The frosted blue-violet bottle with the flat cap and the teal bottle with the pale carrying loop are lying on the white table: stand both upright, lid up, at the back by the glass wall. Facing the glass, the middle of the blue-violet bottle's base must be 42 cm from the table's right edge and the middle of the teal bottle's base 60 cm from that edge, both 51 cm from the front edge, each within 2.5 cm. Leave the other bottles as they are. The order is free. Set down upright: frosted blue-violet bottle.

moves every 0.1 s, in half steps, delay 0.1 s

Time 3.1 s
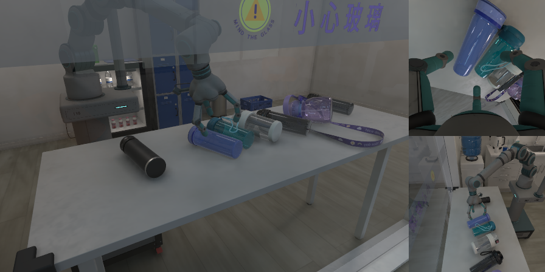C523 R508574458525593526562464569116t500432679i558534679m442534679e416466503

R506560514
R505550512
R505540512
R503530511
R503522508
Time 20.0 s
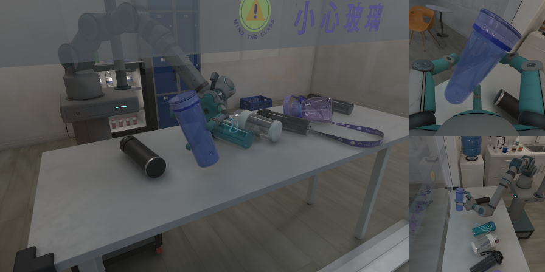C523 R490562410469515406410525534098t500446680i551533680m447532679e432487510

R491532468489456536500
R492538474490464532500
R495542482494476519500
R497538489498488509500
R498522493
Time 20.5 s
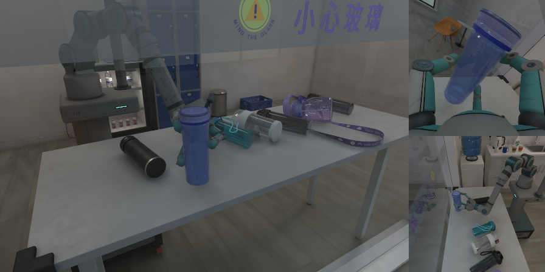C523 R490571403497501400400501503098t500446680i551533680m447532679e426487501

hold
hold
R499500501
hold
hold
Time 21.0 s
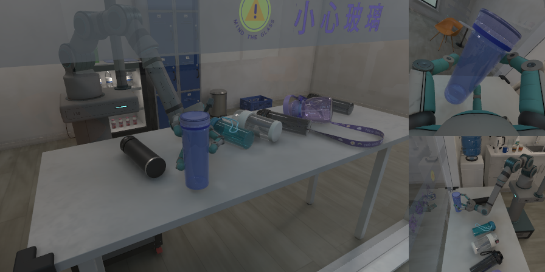C523 R489573402498501400400500502098t500446680i551533680m447532679e426489500

R500510500
R500522500503500500500
R500522500
R500514500
R500508500
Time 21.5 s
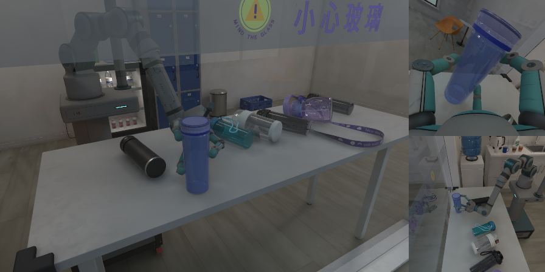C523 R489577402498502400400500502098t500446680i551533680m447532679e427492500

R500504500
hold
hold
Rt500490500m500497499
Rt500488501m501496499
Rt500488500i497494499m500495499
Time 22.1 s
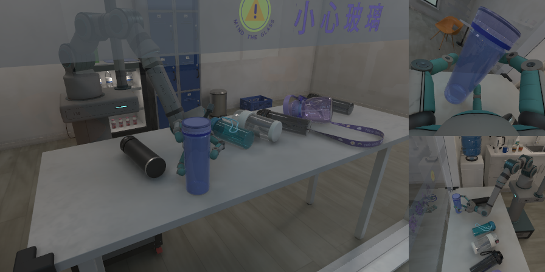C523 R489578402498502400400500502099t500437680i550527679m448529678e427492499

Rt500488500
Rt500488499m500501500
Rt500489499
Rt500493499m500503501
hold
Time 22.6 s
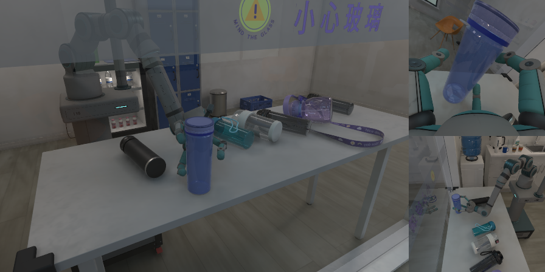C523 R489578402498502400400500502109t500421680i548525679m448529678e427492499

hold
R496498502
R492496503
R492496509
R492494517
R496488534
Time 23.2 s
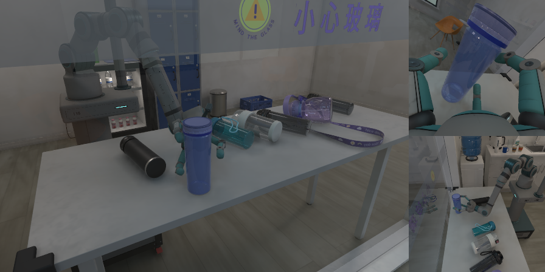C523 R488577403498502400400500502111t500419679i548525679m448530679e427491500

R499480552t500502500
R504472571503506494500t500503500
R509466583504514487500
R512464583509526478500t500502500
R513468576512536468500
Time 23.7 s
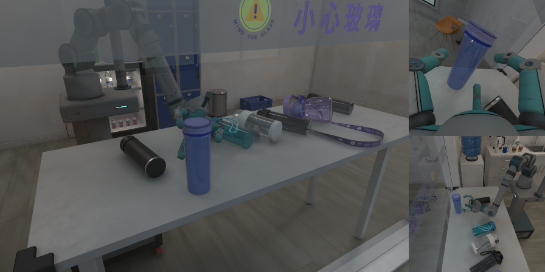C523 R488571419494504400400505506109t500422679i548525679m448530679e427483510

R514468569515542462500
R515474564516544461500
R519478560518544459500
R520484558518544459500
R521484557518546459500
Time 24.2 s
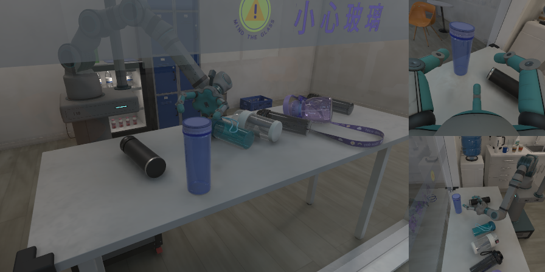C523 R491564440462528412420537547108t500423679i548525679m448530679e433482525

R523486555518546459500
R525486552518544459500
R528488552518544459500
R531488552519544458500
R532490551519544458500
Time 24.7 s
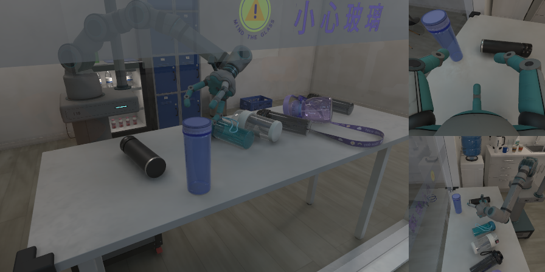C523 R497561454448555435458550576108t500423679i548525679m448530679e436484526

R534490549518544459500
R535492548519544461500
R539492546518544459500
R541492545518542459500
R542494543518542459500
